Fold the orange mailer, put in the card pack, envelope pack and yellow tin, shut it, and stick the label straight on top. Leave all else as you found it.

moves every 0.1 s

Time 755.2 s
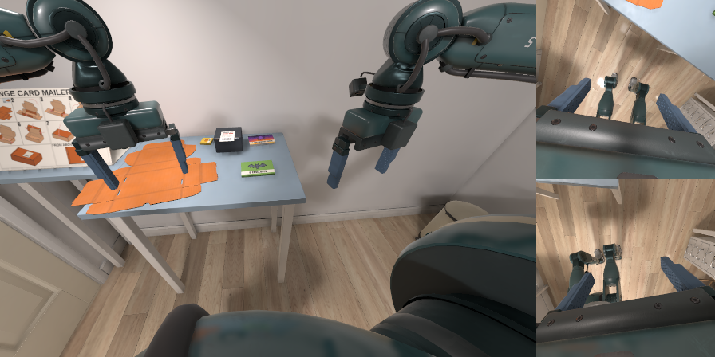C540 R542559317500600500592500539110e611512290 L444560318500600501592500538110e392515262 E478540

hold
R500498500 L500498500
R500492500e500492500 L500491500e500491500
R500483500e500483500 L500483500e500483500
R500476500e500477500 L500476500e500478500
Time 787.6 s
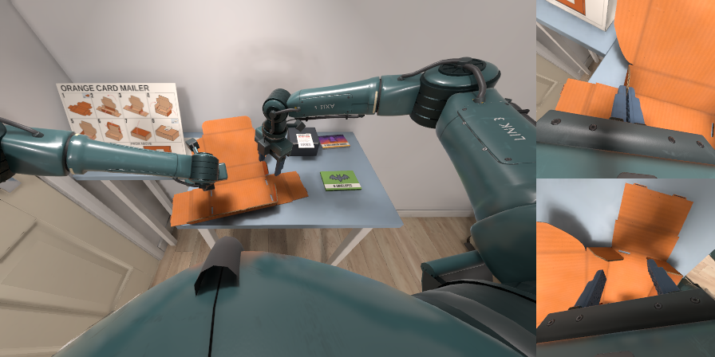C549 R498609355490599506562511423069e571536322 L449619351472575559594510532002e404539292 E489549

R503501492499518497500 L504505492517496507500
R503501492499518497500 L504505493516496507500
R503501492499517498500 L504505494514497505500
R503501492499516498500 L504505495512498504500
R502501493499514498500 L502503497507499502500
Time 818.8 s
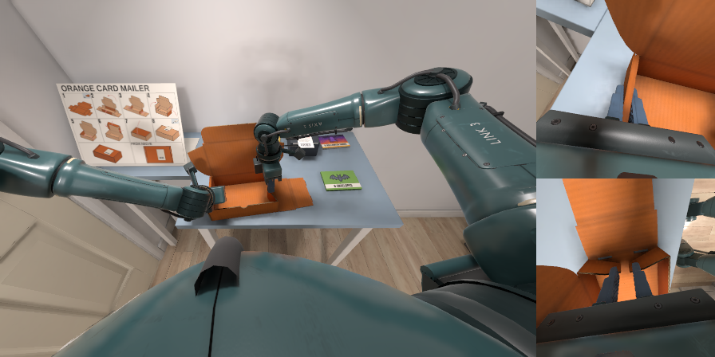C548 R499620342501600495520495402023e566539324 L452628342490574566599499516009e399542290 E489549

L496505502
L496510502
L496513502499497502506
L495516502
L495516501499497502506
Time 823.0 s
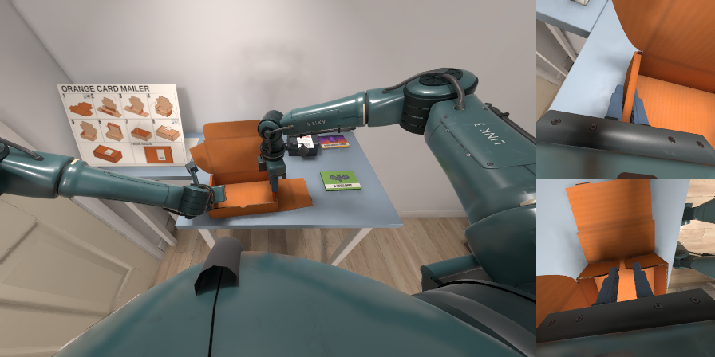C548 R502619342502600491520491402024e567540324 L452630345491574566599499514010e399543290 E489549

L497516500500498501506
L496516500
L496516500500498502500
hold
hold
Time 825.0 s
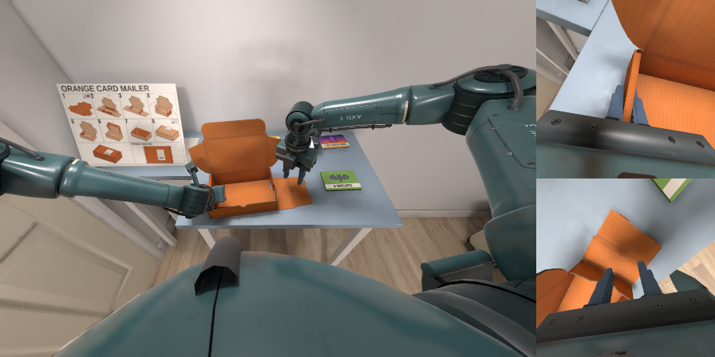C548 R518615346500600497584498446040e583537319 L451631344490575565599500515009e399544290 E489549

R510507502501481502500
R510509501501481502500
R509510501501480501500
R507512501501480501500
R506513501501481501500
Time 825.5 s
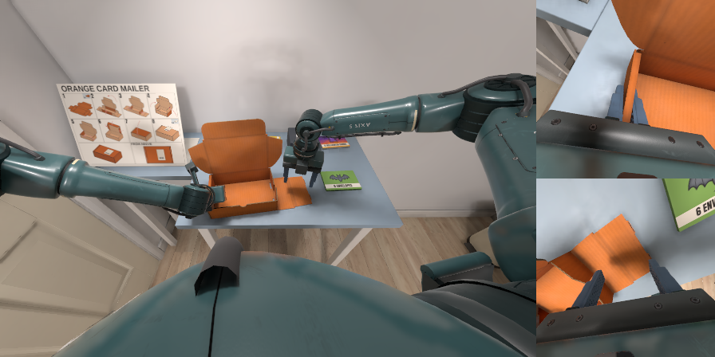C548 R523620346498600499598502480074e588539317 L451631344491575565599500515009e399544290 E489549

R506514500500481501500
R505515499500480502500
R506517500501481502500
R504522500501486501500
R502525500501492500500
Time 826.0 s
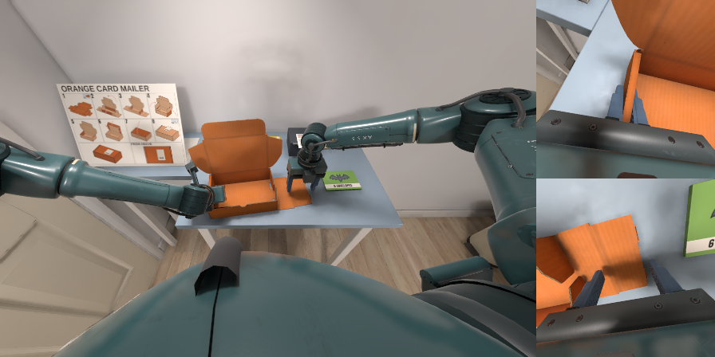C548 R526629346495600500599505510074e590544316 L451631344490575565599500515009e399544290 E489549

R501518500500496500500
hold
R500501501
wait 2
R500502501
hold
R500503501
hold
R500501501 L500501501500500500500
hold
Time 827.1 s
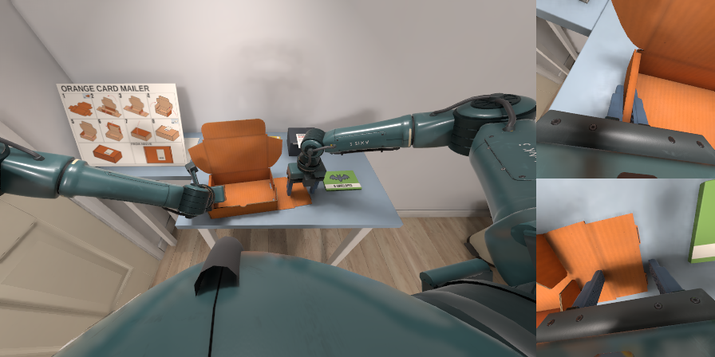C548 R526632346495600499599505512074e590546316 L451631344491575565599500515009e399543290 E489549

hold
hold
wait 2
R494501505500498500500
R489502510500497500500
R491504509500498498500
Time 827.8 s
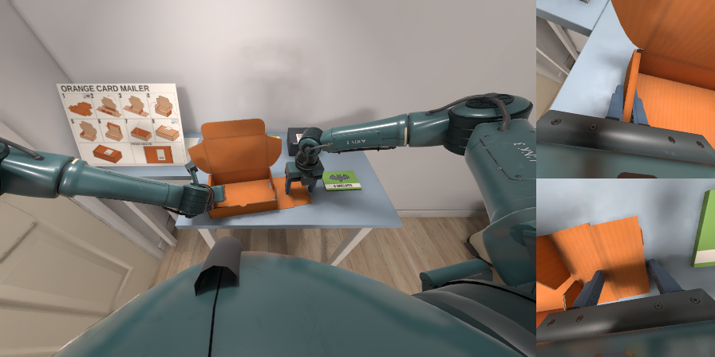C548 R524632348495600499599505515073e588546317 L451631344490576565599500515009e399543290 E489549

R496506504501500496496
R499507502501500496500
R499507502501500495500
R499504502502501489500
R499502502503501484496
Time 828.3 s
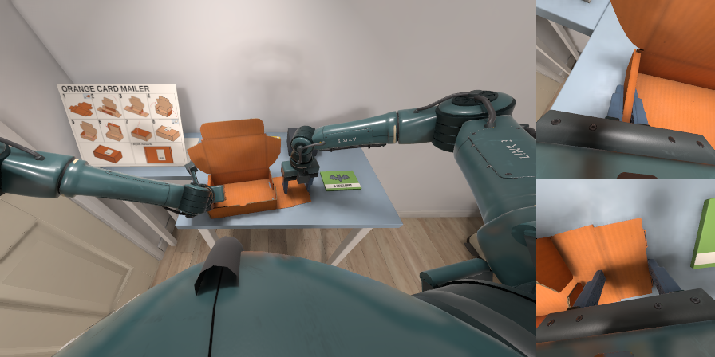C548 R523631349504600500599496516071e582546319 L451631345490576564599500516009e399543290 E489549

R499502502503501484500
R499503502503501486500
R499504502503501488500
R498504502503501488500
R498504502503501488496
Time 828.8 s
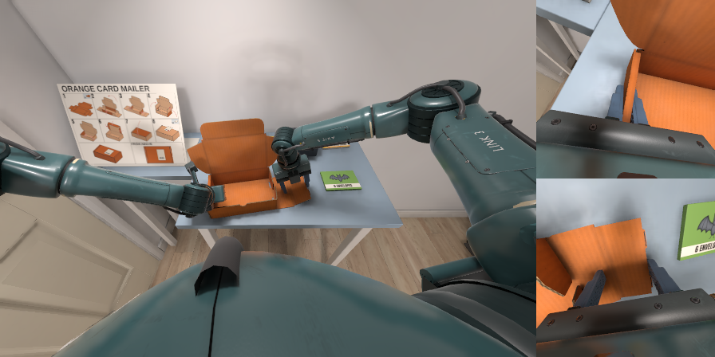C548 R522629349527596504595473515070e571543323 L451631345490576564599500516009e400543290 E489549

R498504502503501488500
R498504503503501489500
R498504503503501489496
R498504503503501489500
R498504503503501489496
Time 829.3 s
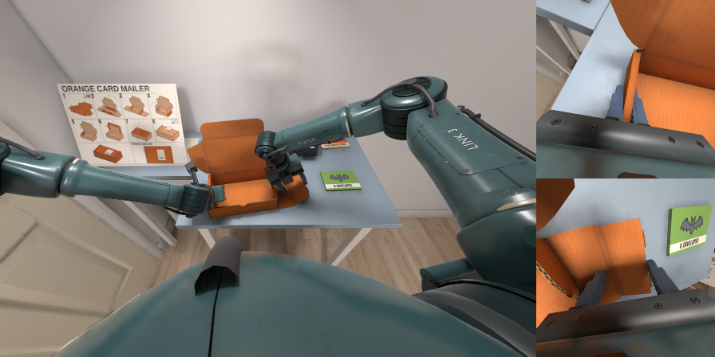C548 R521627348545589507588455514067e560543325 L451631345490576564599500516009e400543290 E489549

R497504503503501489500
R498505503503501490496
R499505503502501494496
R501505503502501497496
R502505502501500499496
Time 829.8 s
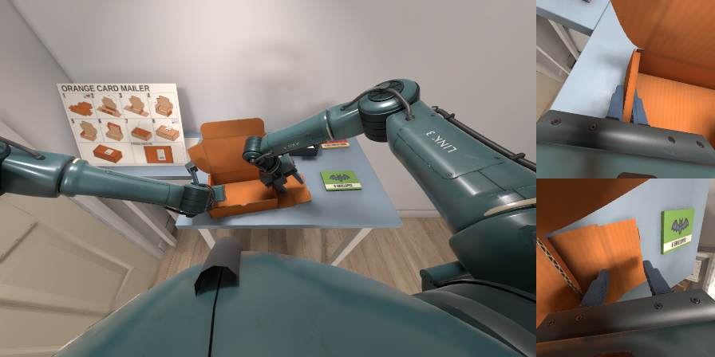C548 R520627348556582508581443513056e552544325 L451631344490576564599500516009e400543290 E489549

R503505502501500499496
hold
R504503502501501500500
R506499504500499506500 L500504500
R509493506498498512500 L500507500
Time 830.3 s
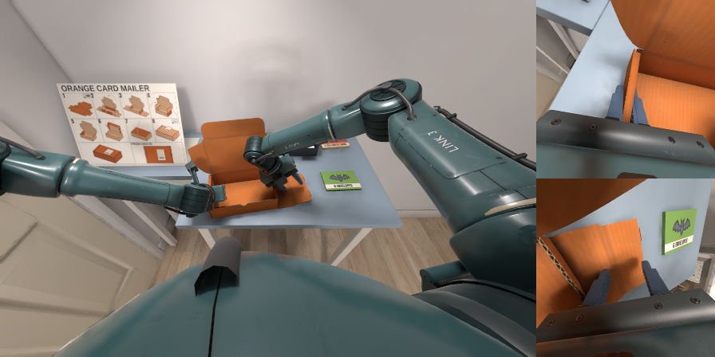C548 R520627348555583509582445513052e554543325 L452631344490576564599499516009e400543290 E489549

R512489506497499515500 L500508500
R514487504497500516488
R520492503497500516500
R525497504497500516471
R526503505497500516500
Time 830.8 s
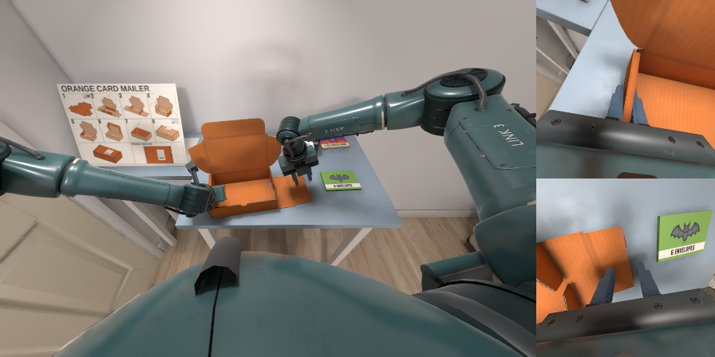C548 R529622351526596505595473517031e578539321 L451631345490576564599500515009e400543290 E489549

R523508505497500516468
R513513502497500514500
R504517501497500512500
R498518501498500509500
R497518500499500506500
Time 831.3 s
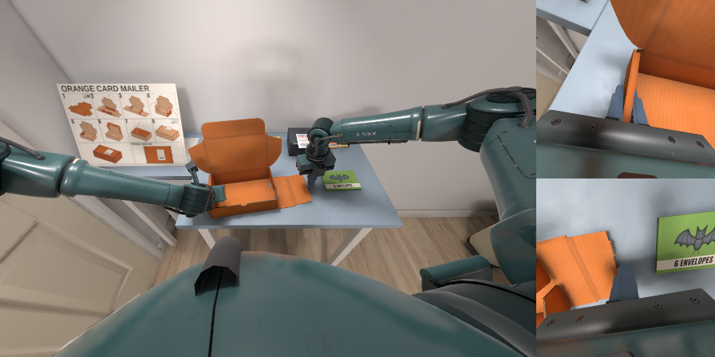C548 R536627352504600501598496517000e592544315 L451631345490576564599500515009e400543290 E489549

R494514499e496505502
R491508499499500502500e493501504
R491498499498500508500
R490488498497499515500
R485478498497499519500
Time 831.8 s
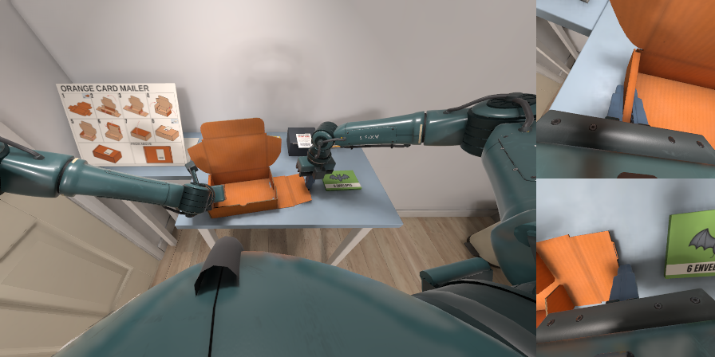C548 R533629352490599498598510517000e595545313 L451631344490576564599500515009e399543290 E489549

R481474497497500520510
R478473496496500520509
R477476495496499519519
R477482496496499518500
R477488496496500518528
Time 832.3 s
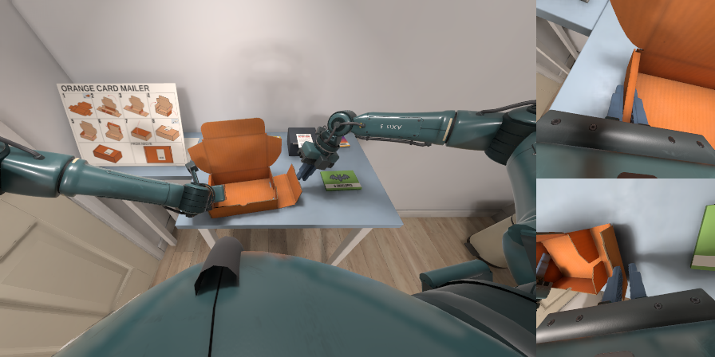C548 R525617350460592493590540516012e602546308 L451631345490576564599500515009e400543290 E489549

R476497496497500517500
R477503496497500516532
R479509496497500516500
R483511497497500514500
R490508499499500508500
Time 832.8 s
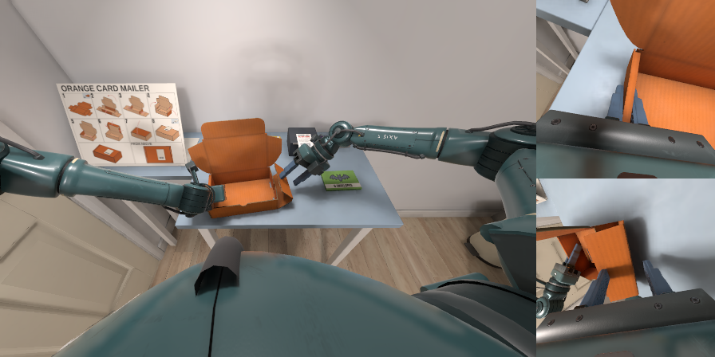C548 R513617348433574489573568512058e602555306 L451631345491576564599500515009e399543290 E489549

R496503500
hold
hold
R494505499499500500500
R489508499500502500500
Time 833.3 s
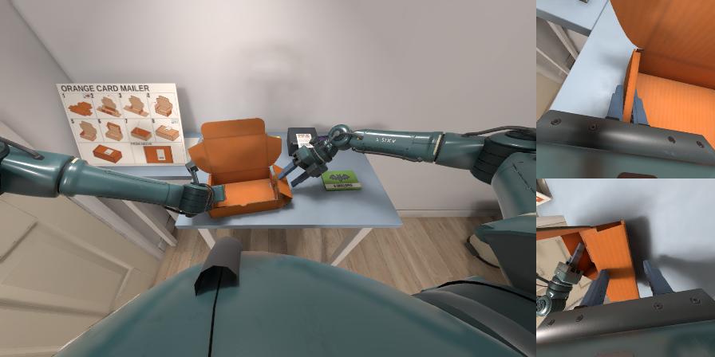C548 R512618348431572489571570512058e602556306 L451631345491576564599500515009e399543290 E489549

R488506499502503497500
R489501501504503493500e493487508
R488498501505503491500
R488498502505503491497
R489499502506503491500
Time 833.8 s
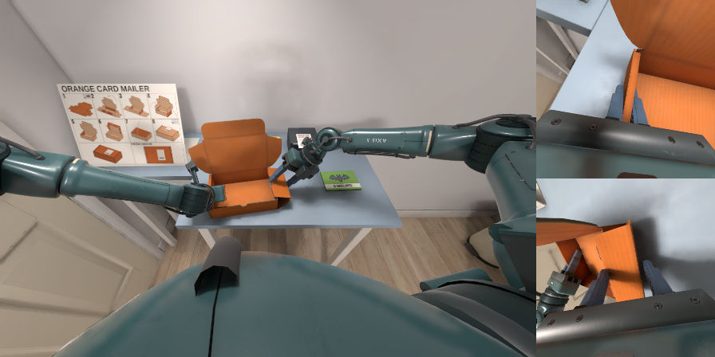C548 R506619348439579497579561512055e598551310 L451631345491576564599500515009e400543290 E489549

R489499502507503491500
R489499502508504492500
R489500503508504492495
R490500503508503492500
R489501504508503493500
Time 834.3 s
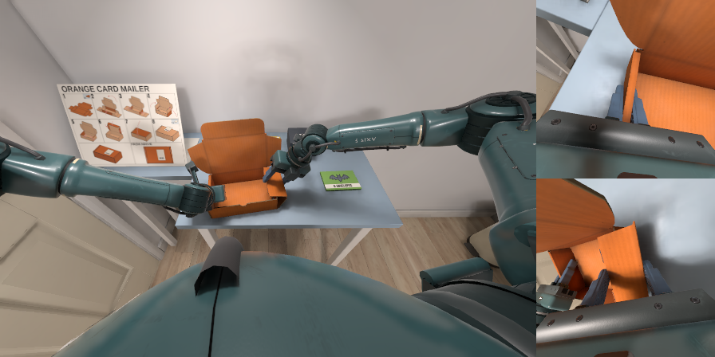C548 R501619348452587511587546514056e591544315 L451631345490576564599500515009e399544290 E489549

R489501504508504494500
R490502504509504495504
R492503505509503496500e487496506
R493505506509503496500
R494507506509503496500
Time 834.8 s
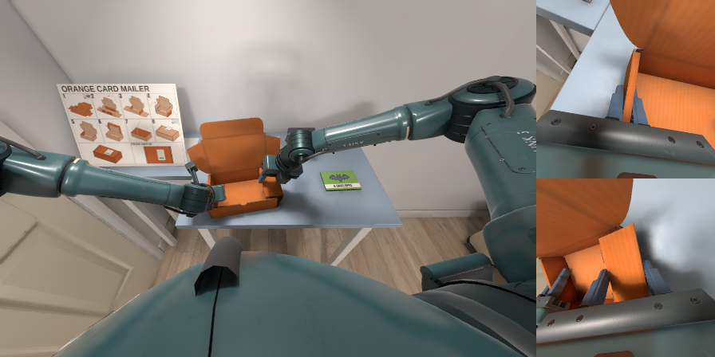C548 R498619349467590528594530515055e584541319 L451631345489576564599500517009e400544291 E489549

R495508506509503497490
R496509507509503497500
R497510508510503496500
R499510509510503495500
R501510509510504494490
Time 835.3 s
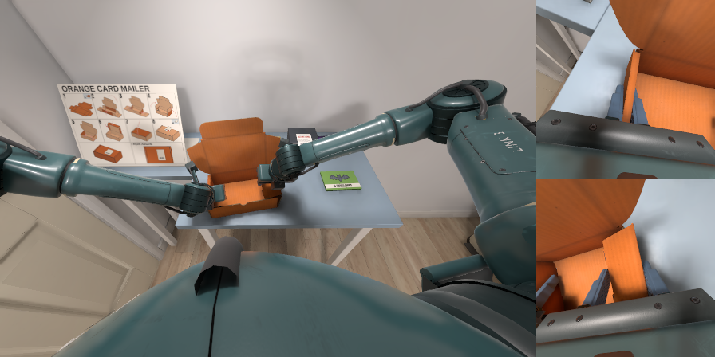C548 R497622350476587544597518518051e578543321 L451631345489576564599500517009e400544291 E489549

R502511510513504492490
R504513511516504491490
R506514512515504492490
R509512512513504495490
R510508511509504497472
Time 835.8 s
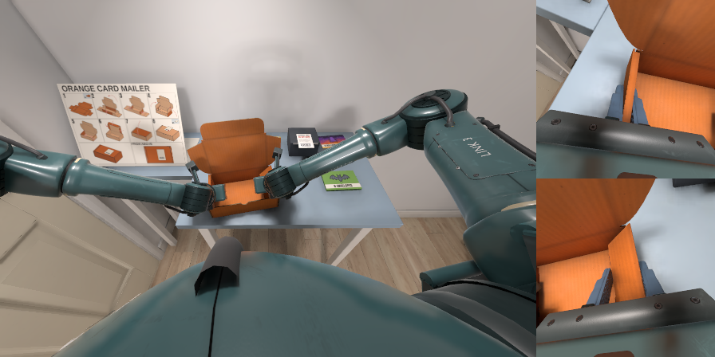C548 R498626352486578561598503519043e571548323 L451631345489576564599500517009e400544291 E489549

R509503508504503498490
R506500505501502499468
hold
R504501504
hold
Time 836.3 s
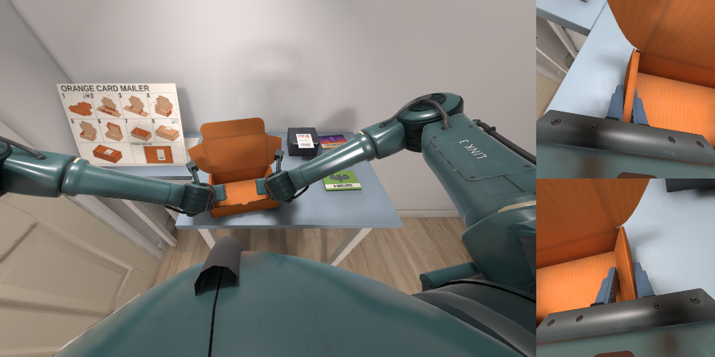C548 R499627353488575565599501517026e571549322 L452631345491576564599499516009e400544290 E489549

hold
hold
hold
hold
hold
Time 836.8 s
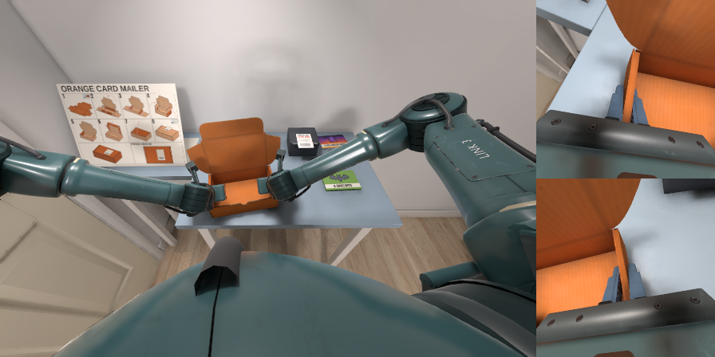C548 R500627353488575565599501517011e572548322 L451631345490576564599499516009e400544290 E489549

R498505502501501499497
R498509502
R499511501
R500513501
R500515501
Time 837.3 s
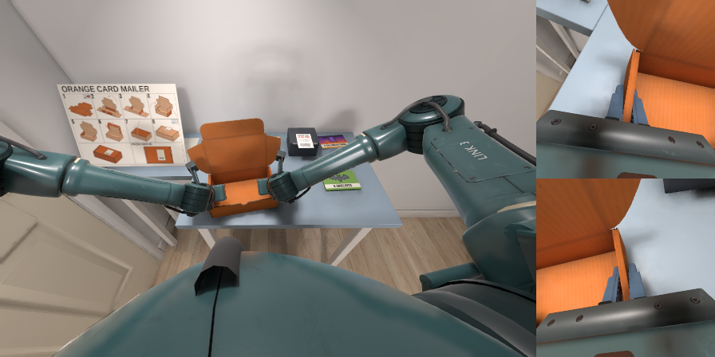C548 R500628354487574566599502517012e572550323 L451631345489576564599500517009e400544291 E489549

R501517501
R501518501500501498506
R501519501
hold
hold
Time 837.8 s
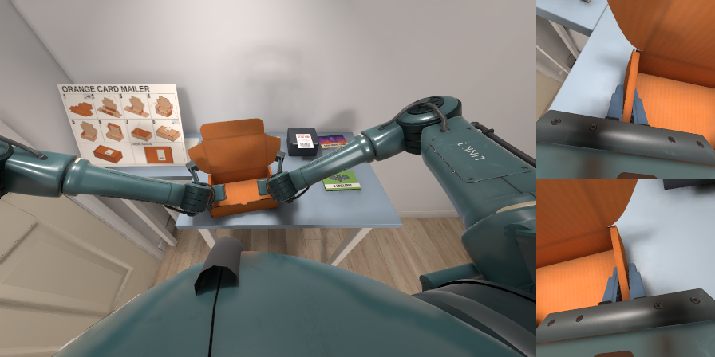C548 R501629354489575565599501516012e571550323 L451631346489576564599500517009e400544291 E489549

hold
hold
R501517502502500500507
R501519502
R502520502
R502521502
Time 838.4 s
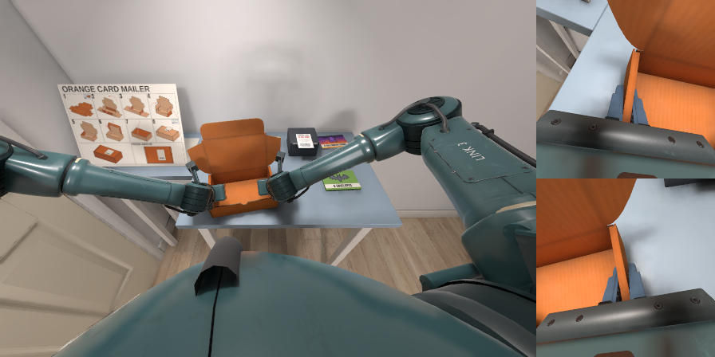C548 R500630354488576564599501516012e571550323 L451631346489576564599500517009e400544291 E489549

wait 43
L500502502500500500500
hold
hold
hold
R501513501504498499510 L500502502500500500511
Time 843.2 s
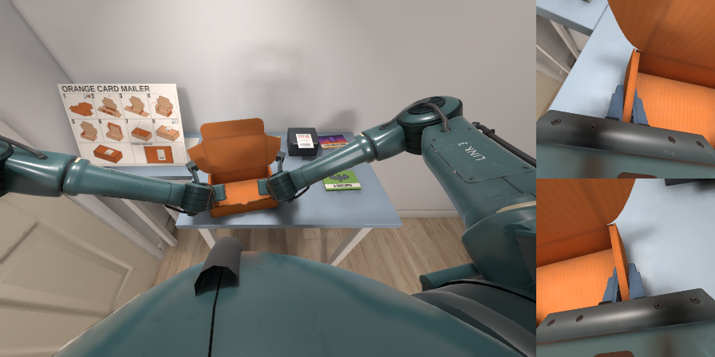C548 R501630354488576564599501516011e572550323 L451631345489576564599500517009e400544291 E489549

R500505501504496499506
R500499501
R501496501
R501496501
R501497501
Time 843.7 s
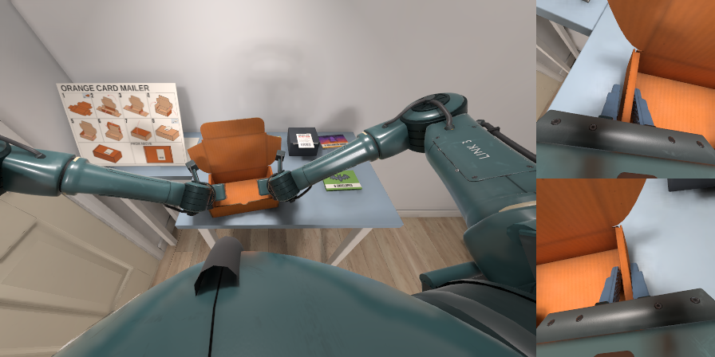C549 R500628353486575565598500520018e572549322 L452630345490576564599499517020e400543290 E489549

R501499501501500500497
R501500501501500500496
hold
R500501500500500500503
hold
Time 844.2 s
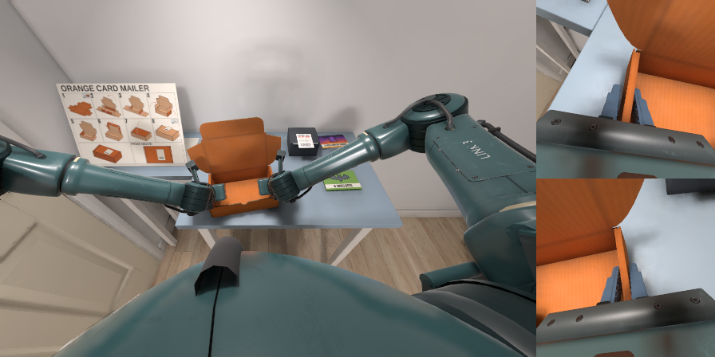C549 R500627353486574566598500520017e573549322 L452631345490576564599499517020e400543290 E489549

R500501500500500500482
hold
R500501500
hold
hold
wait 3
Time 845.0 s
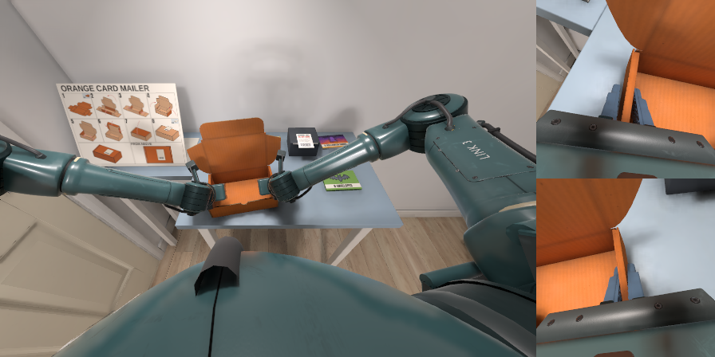C549 R501628353487574566598500519008e573549322 L451631345490576564599499517020e400543290 E489549

R499504499500499500506
R499507500
R500509500
R501512500 L499503501500500500500
R502515500
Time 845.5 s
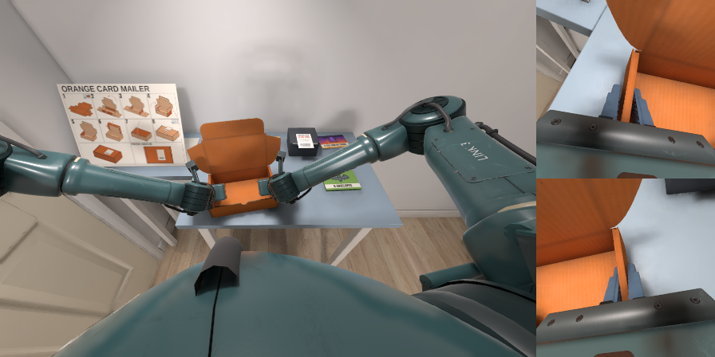C548 R501628354486573567598501519009e573550322 L451631345490576564599499517020e400543291 E489549

R502517500499499499506
R502518499
R503518500
hold
hold
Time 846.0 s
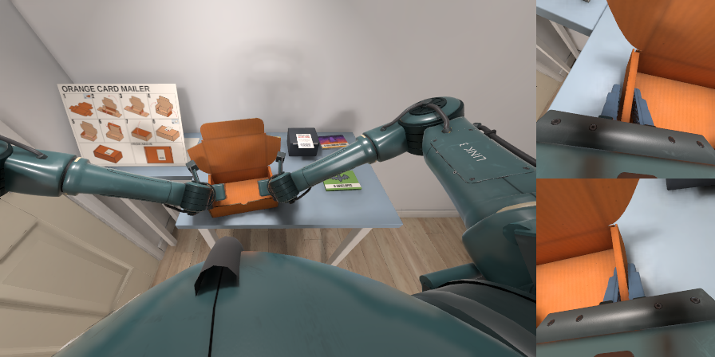C548 R501629354487575565598500519009e572550323 L451631346490576564599499517020e400543291 E489549

R502515500501499500500
L499502501
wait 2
R501508500501499500511 L501487495502502501500
R500500500 L503471488
R501485496 L503459486501501500500
R503470491 L502458487500499499510
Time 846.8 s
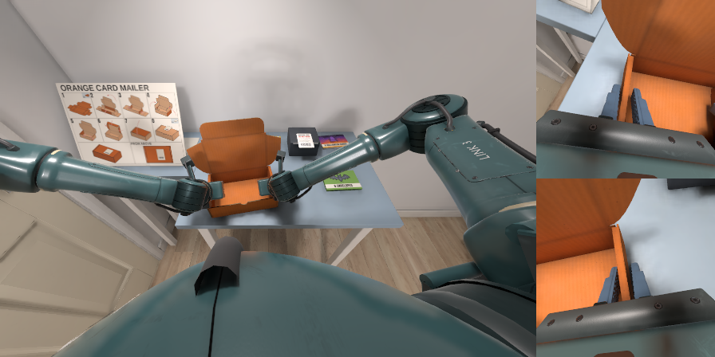C549 R501629353487576564598500520020e573548322 L452623341490576565599500515020e397537288 E489549

R504462488 L496470487497494497500
R506465489501502500500 L490486487494488495500
R515477495498507502500 L487495487493485493500
R525490502495513504500 L487496487493484493500
R530496504493517505500 L487495487493484493500
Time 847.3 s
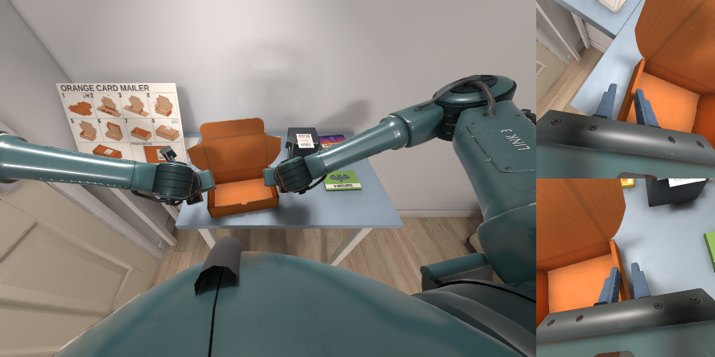C549 R506613348489576564599503514020e582541319 L448612334486581557594494532030e392531283 E489549

R530497504493517505500e521494491 L488495487493485493500e491494491
R530497504493517505500 L487495487493485493500
R530497504493517505500 L487495487493484494500
R531497504493518506500 L487495487493484494500
R531497504493518506500 L488495488493484493500
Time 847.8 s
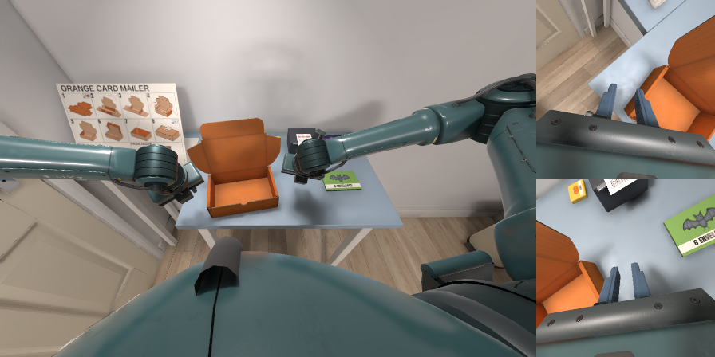C549 R523611351501584554597513478020e593539314 L441608327482590539578488561030e387529278 E489549

R530497503493517505500 L487495487493485493500
R529496503493517505500 L487495487493485493500
R529497504493517505500 L487495487493485493500
R530498505493517505540 L487494487493484493500
R529499507493516505540 L487494487493484493500
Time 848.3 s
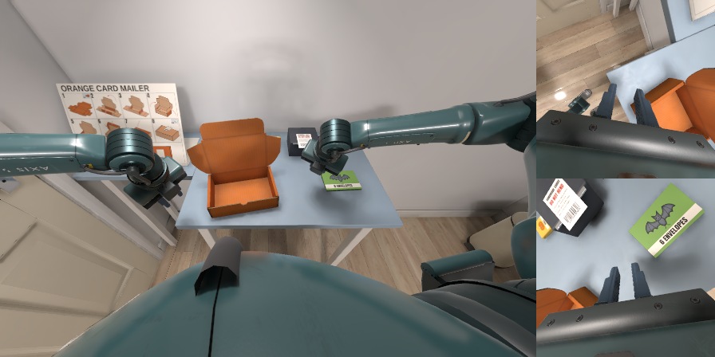C549 R538609352507590543585517450020e603538306 L434606321485596524558488580030e380529270 E489549

R528499509493516505540 L488495487493484493500
R527501512493517505540 L488495487493485493500
R526502514493517505540 L487495488493485493500
R525504516493517504540e501499500 L487495488493485494500e492497485
R523505518493517504540e498499502 L489495489493486494500e493499487
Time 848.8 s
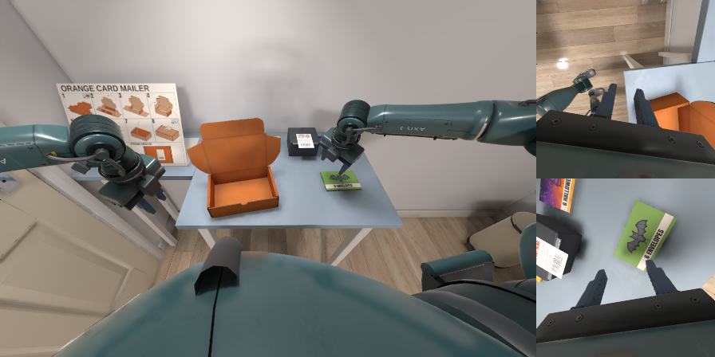C549 R553610359509596526562515423069e608539303 L427603314494600507529495596030e375529262 E489549

R522506520493517505538e497501503 L490496490494488495500e493501487
R523507520493517505500 L492497492495490496500
R523506519493517505500 L495498495497494498500
R523505520493517505500 L498499498499498499500
R523505520494517505500
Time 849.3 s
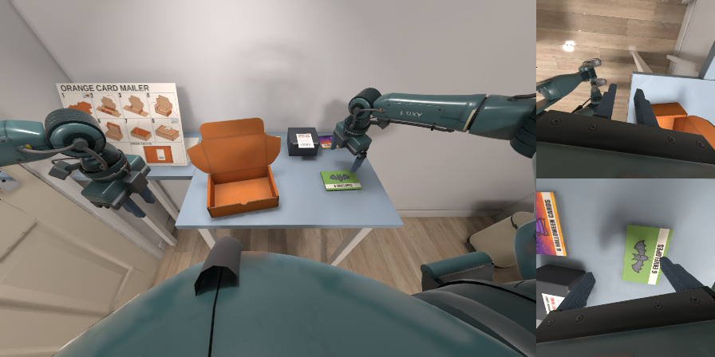C549 R565613370505599510534508406107e605540305 L423601310500600500514500599030e372529257 E489549

R522506519494516504500
R518505516495514504500
R514503513496510503500
R509502507498506501500
hold
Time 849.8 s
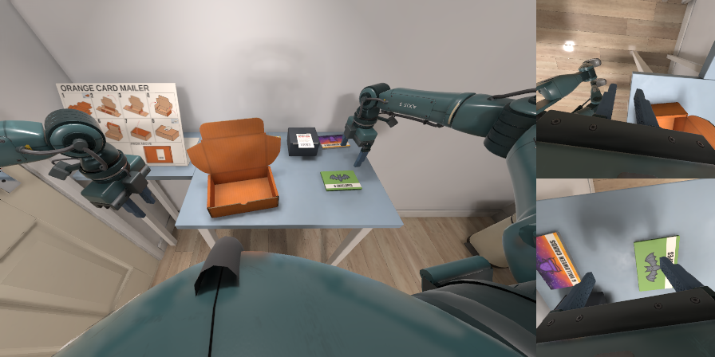C549 R573615377500600500512500401107e600543309 L423601310500600500515500599030e372530257 E489549

R500500500500500500500
hold
hold
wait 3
L500500499
hold
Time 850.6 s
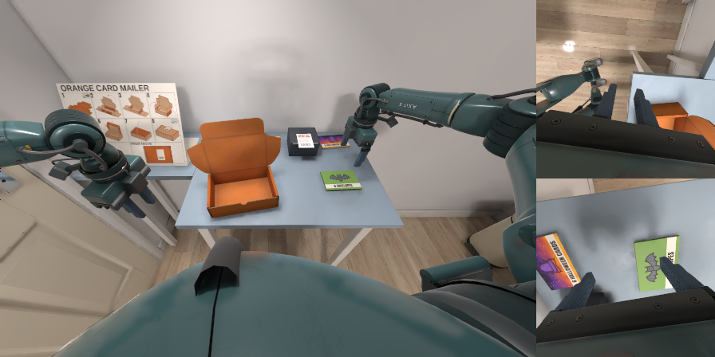C549 R573615377500600500512500401107e600543309 L423601310500600500515500599030e372530257 E489549

hold
hold
B504499500
B514496500
B529492500
B543488500
